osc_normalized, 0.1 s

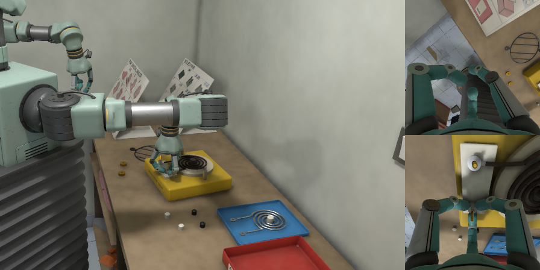R 440 -267 69, 0 0 -100, 50 -87 0, 15, tips 0 -15 132, 13 8 133, -14 8 132. L 536 216 239, 26 0 -97, 68 -71 18, 10, tips 0 -1 147, 16 -9 108, -17 -9 108. Base. Camera -585 -945 756, 81 44 -40, 50 -86 8

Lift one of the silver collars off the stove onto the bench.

[0.000, 0.000, 0.000, 0.000, 0.000, 0.000, 1.00, 0.000, -0.008, -0.002, 0.000, 0.000, 0.000, 0.000, 0.000, 0.000, 0.000, 0.000, 0.000, 0.000, 0.000, 0.000, 0.86, 0.000, 0.000, 0.000, 0.000, 0.000, 0.000, 0.000, 0.000, 0.000, 0.000, 0.000, 0.000]
